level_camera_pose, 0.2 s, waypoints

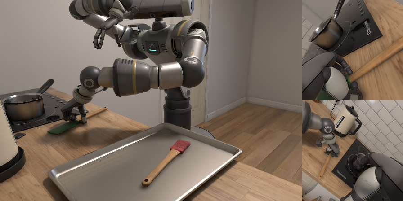R -171 53 963, 0 100 0, -72 0 -69, 81, tips 13 -10 103, 18 89 104, 3 90 105, -11 90 102, -24 88 86. L -272 312 755, 0 100 0, 91 0 -41, 7, tips 14 -25 89, 15 -53 89, 6 -37 61, -9 -34 54, -18 -33 49. Camera 307, -1 29 96, 100 3 0
R457513491500600500428500431081t500500500i500500500m500500500r500500500l500500500 L432578439500600500591500459007t500500500i500500500m500500500r500500500l500500500

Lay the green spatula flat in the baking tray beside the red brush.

L432578438500600500591500459000t502483493i503514492m500500497r500501498l501500498
